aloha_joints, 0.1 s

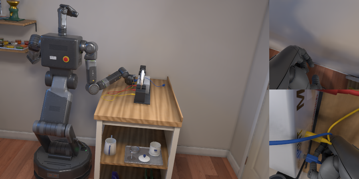R joints -8 2 57 119 29 -70 153, 305 -579 57, 90 -44 -4, -5 -2 -100, 1, tips 18 35 107, 18 57 109, 6 45 63, -10 43 56, -22 42 51. L joints 46 26 -38 117 40 -114 107, 445 104 162, -1 -54 -84, -66 -63 41, 10, tips 17 -29 106, 17 -65 108, 6 -43 74, -10 -40 66, -22 -39 60. Torso joints 377. Base. Camera -1966 -690 812, 94 4 -35, 8 -99 9
[0.807, 0.451, -0.655, 2.044, 0.702, -1.986, 1.860, 0.11, 0.017, -0.029, 0.106, 0.017, -0.065, 0.108, 0.006, -0.043, 0.074, -0.010, -0.040, 0.066, -0.022, -0.039, 0.060, -0.133, 0.040, 1.003, 2.073, 0.514, -1.217, 2.670, 0.01, 0.018, 0.035, 0.107, 0.018, 0.057, 0.109, 0.006, 0.045, 0.063, -0.010, 0.043, 0.056, -0.022, 0.042, 0.051, 0.377, 0.000, 0.000, 0.000]

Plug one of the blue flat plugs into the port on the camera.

[0.808, 0.450, -0.656, 2.044, 0.701, -1.987, 1.860, 0.11, 0.017, -0.029, 0.106, 0.017, -0.065, 0.108, 0.006, -0.043, 0.074, -0.010, -0.040, 0.065, -0.021, -0.039, 0.060, -0.136, 0.041, 1.003, 2.079, 0.515, -1.222, 2.667, 0.00, 0.021, 0.061, 0.088, 0.024, 0.031, 0.088, 0.006, 0.045, 0.062, -0.010, 0.044, 0.055, -0.022, 0.042, 0.051, 0.377, 0.000, 0.000, -0.001]
